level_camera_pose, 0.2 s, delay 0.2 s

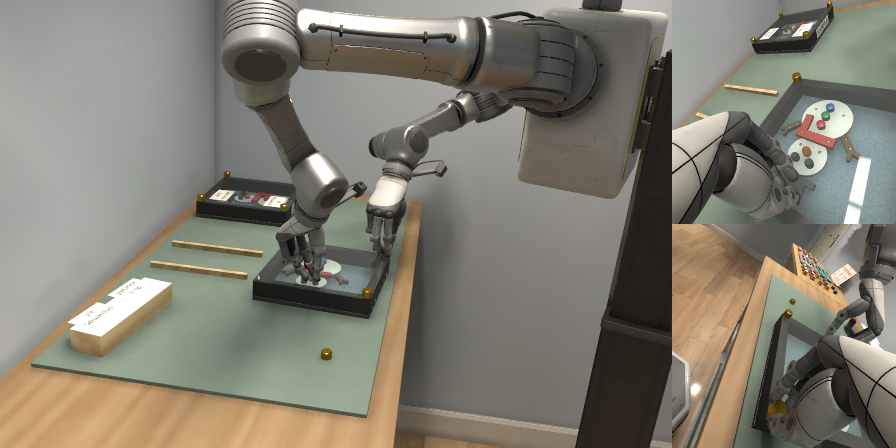R 145 567 1398, 0 100 0, -46 0 -89, 9, tips 16 37 134, 26 64 136, 6 62 135, -11 47 60. L -10 565 1237, 25 97 2, 64 -15 -75, 5, tips 17 -40 135, 26 -61 136, 7 -61 135, -11 -43 71. Base. Camera 635, 2 35 94, 100 -6 0
R536642599500600500454500411009t500500500i500500500m500500500r500500500 L497641559525597502564485425005t500500500i500500500m500500500r500500500 B500500500

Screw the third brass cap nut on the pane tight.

R536640600500600500502500400011t500499500i500501500m500501500 L498643559525597502564485425019m502474508
